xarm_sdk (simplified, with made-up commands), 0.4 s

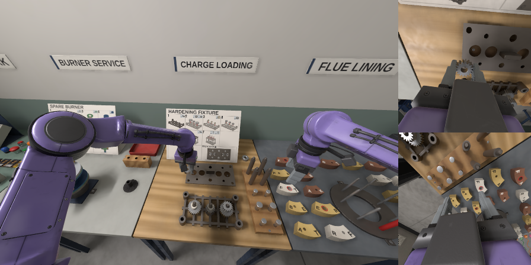R 440 -311 1067, 0 0 -100, 92 -39 0, 66. L 529 91 923, 1 0 -100, -12 -99 0, 38. Base. Camera 136 5 1484, 77 5 -63, 7 -100 0
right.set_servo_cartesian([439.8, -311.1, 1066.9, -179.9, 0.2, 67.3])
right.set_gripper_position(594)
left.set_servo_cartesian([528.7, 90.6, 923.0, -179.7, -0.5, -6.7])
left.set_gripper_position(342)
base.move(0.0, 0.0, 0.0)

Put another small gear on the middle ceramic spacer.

left.set_servo_cartesian([438.4, 22.2, 954.6, -179.8, -0.1, -6.7])
left.set_gripper_position(0)
